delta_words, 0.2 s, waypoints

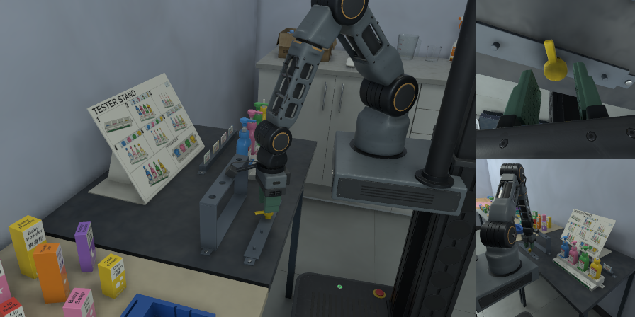R 93 557 888, 0 100 0, -22 0 98, 38. Base. Camera 609, 1 44 90, 100 -2 0

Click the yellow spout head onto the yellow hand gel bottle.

R down 2 tipaway 0 B500500500
